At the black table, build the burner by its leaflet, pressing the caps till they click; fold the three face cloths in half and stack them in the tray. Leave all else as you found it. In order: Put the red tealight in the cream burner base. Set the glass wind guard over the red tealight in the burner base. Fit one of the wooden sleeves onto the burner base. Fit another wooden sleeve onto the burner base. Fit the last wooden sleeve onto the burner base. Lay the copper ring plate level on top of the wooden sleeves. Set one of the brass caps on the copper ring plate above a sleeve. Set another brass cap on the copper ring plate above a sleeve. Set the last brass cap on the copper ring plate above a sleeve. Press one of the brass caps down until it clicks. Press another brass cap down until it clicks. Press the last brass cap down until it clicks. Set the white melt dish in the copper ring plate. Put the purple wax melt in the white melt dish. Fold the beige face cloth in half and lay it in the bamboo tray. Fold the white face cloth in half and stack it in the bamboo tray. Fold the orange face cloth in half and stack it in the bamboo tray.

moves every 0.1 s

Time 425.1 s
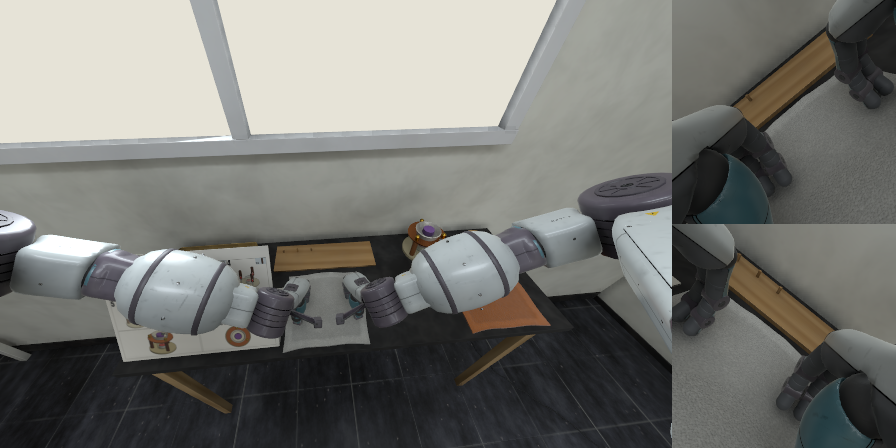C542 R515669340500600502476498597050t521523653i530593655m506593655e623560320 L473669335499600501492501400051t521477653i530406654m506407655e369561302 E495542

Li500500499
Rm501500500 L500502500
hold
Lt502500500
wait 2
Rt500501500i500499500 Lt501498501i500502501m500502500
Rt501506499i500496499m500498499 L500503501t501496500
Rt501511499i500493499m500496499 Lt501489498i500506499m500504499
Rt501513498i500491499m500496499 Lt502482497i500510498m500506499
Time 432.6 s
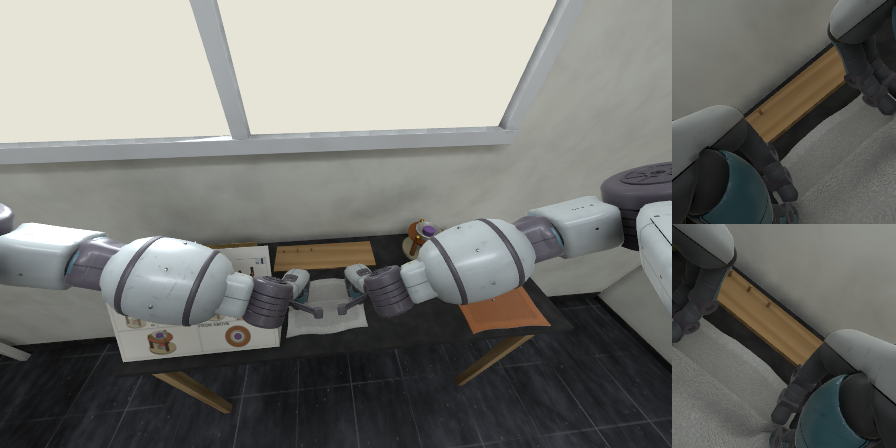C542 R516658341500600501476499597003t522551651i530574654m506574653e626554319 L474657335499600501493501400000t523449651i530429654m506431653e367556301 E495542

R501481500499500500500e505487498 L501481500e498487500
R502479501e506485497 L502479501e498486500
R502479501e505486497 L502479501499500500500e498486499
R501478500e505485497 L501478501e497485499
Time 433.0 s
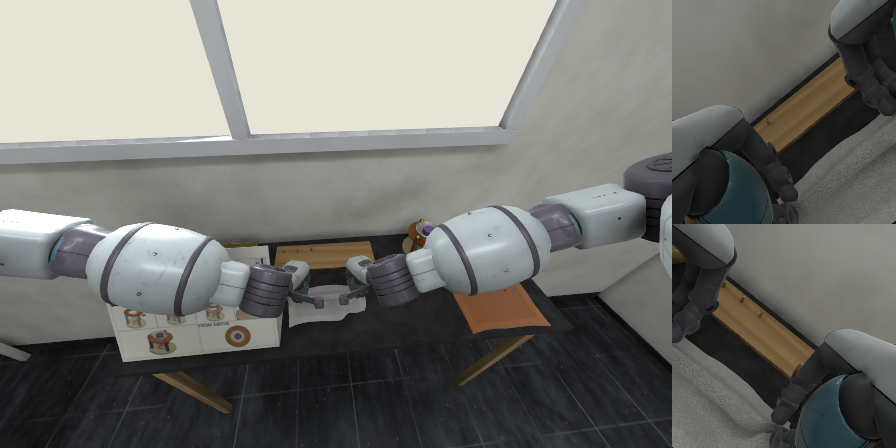C542 R516648341499600501477499597003t522551651i530574654m506574653e629548317 L474648336500600501493501400000t523449651i530429654m506431653e366550301 E495542

R501477501e505484497 L501477501e497483499
R502477502499500500500e505484496 L501477501e498484499
R502474503e506482495 L501474504e498482498
R501473504e505482495 L501473504499500500500e498481498
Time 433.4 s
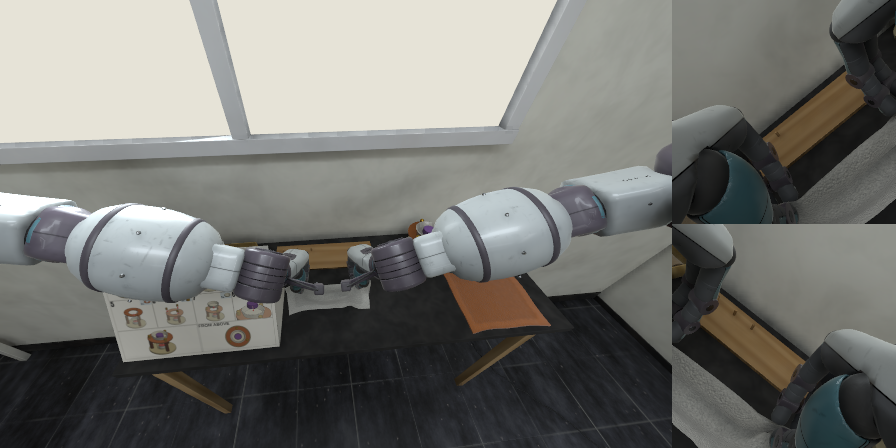C542 R517638342499600500476500597003t522551651i530574654m506574653e631541316 L475637337500600501493501400000t523449651i530429654m506431653e365543300 E495542

R501472505e504481496 L501472505e498481498
R501472506 L501472506e498481498
R501471508499499499500 L501471508e499480497
R501470510 L501470510e500479497
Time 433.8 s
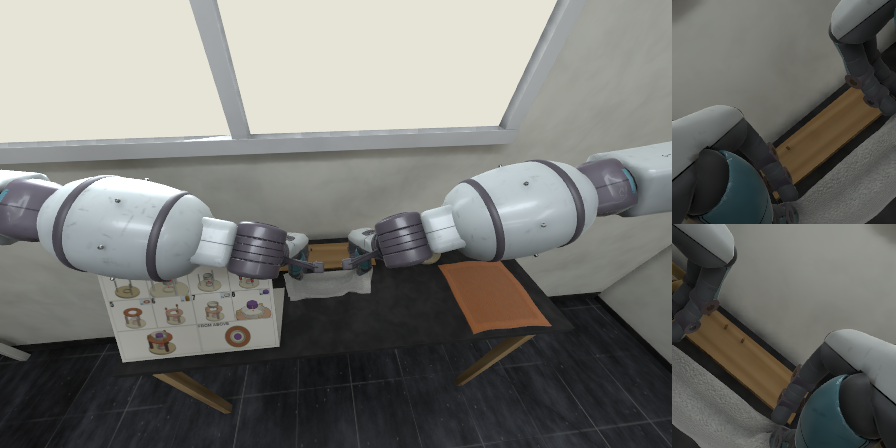C542 R518625345500600500476500597003t522551651i530574654m506574653e633532313 L475624340500600500493500400000t523449651i530429654m506431653e365535299 E495542

R500471511500500500500 L500471512e499480496
R500475512 L499475512e499484496
R499477517 L499477516e499485497
R498481520 L498481520e500488498
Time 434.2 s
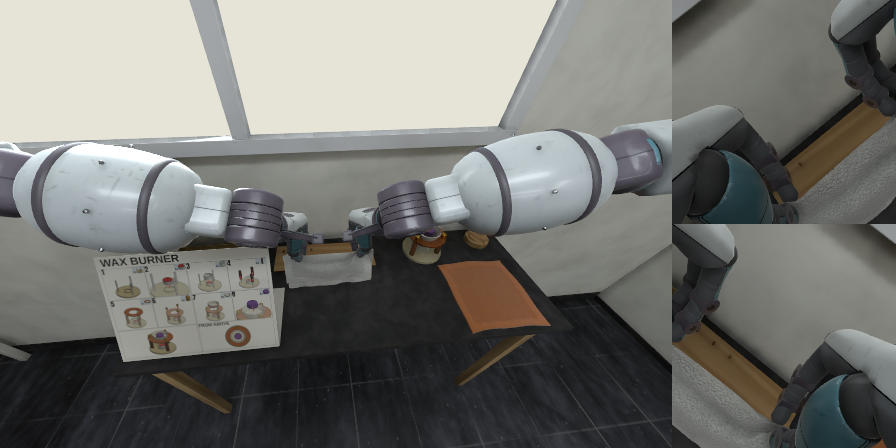C542 R517614351499600500476500597003t522551651i530574654m506573653e634524312 L475614346500600500493500400000t523449651i530429654m506431653e364527298 E495542

R497486523 L496486523e501491499
R497487527 L496487526e501491499
R497493527 L496493527e502496501
R496493529 L496493529e503497502
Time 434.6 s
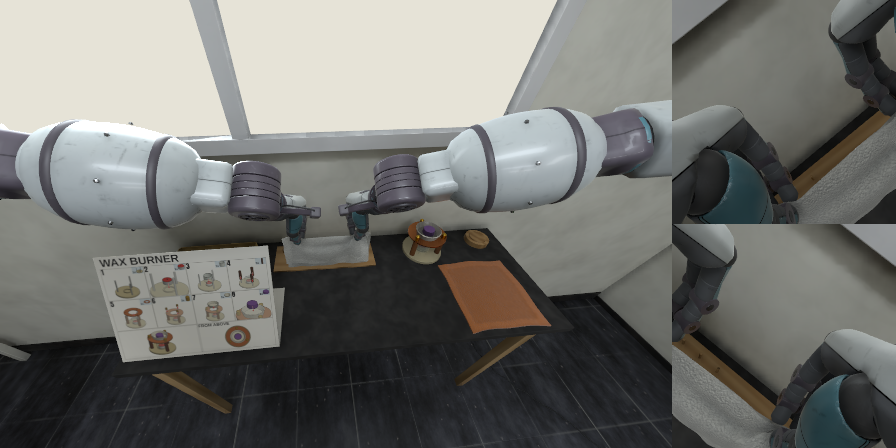C542 R516610361500600500476500597003t522551651i530574654m506573653e631521313 L474610356500600499493499400000t523449651i530429654m506431653e365523297 E495542

R496495528 L496495529e503499503
R496496527 L495496527e503499503
R496496526 L495496525e503498502
R497496523 L496496523e504498503
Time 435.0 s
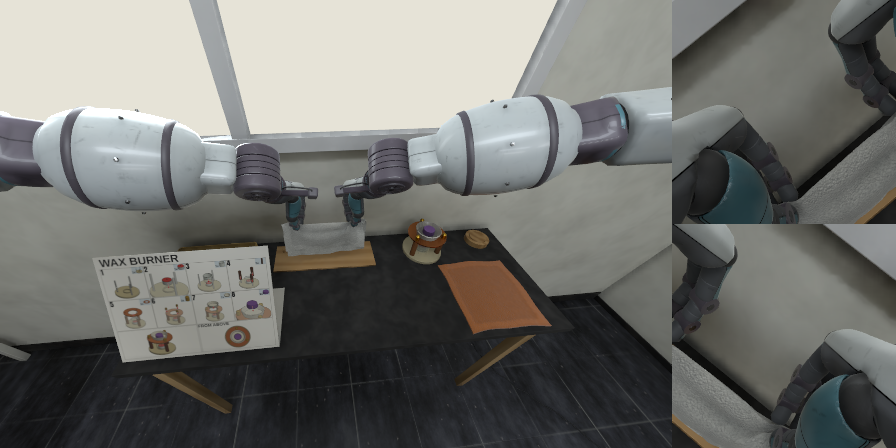C542 R514607374500600499476500597003t522551651i530574654m506573653e627520315 L472607369500600499493499400000t523449651i530429654m506431653e367522298 E495542

R498497519 L497497519e503499503
R498499516 L497499515e503501503
R498497513 L498498513e502500502
R499498509 L499498509e502499501
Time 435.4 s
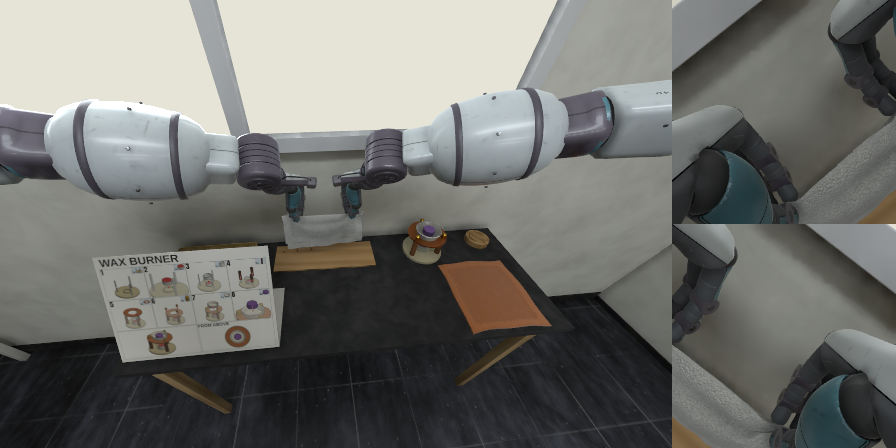C542 R513606381499600500476500597003t522551651i530574654m506573653e625519317 L471606375500600500493500400000t523449651i530429654m506431653e368522300 E495542

R500501504 L499501504
hold
hold
hold
